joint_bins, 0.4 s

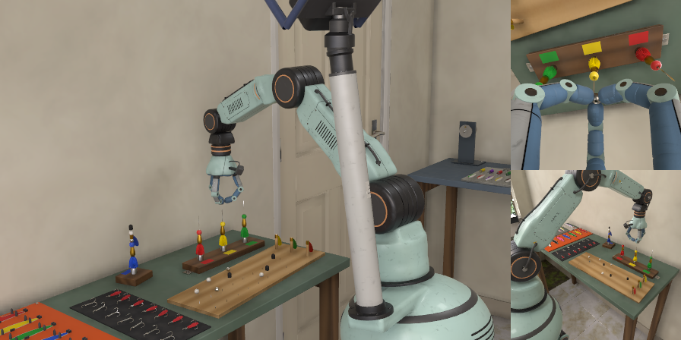R joints 10 34 73 2 65 -58, 571 -96 173, -1 1 -100, 67 74 0, 7, tips 0 -11 132, 10 6 132, -10 5 132. Torso joints 265. Base. Camera -676 1250 679, 62 -75 -22, -77 -63 -2

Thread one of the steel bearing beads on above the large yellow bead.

129 135 119 128 130 127 0 128 128 128 128 128 128 128 128 128 128 128 128 128
